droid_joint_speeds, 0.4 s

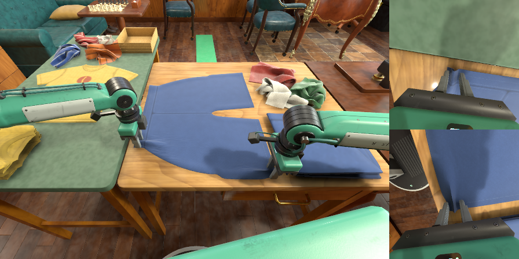R joints 82 77 -95 141 -102 84 -12, 351 -315 795, -1 -1 -100, 97 -22 0, 26. L joints 92 30 -102 102 89 -79 150, 559 96 795, 0 0 -100, 98 -22 0, 26. Torso joints 510. Base. Head -12 48. Camera 130 -17 1299, 65 -14 -75, -21 -98 0

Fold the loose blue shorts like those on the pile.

[0.00, -0.01, 0.01, -0.04, 0.02, 0.00, -0.03, 0.86, 0.00, -0.01, 0.01, -0.04, 0.00, 0.00, -0.03, 0.84, 0.000, 0.000, 0.000, 0.000, 0.00, 0.00]
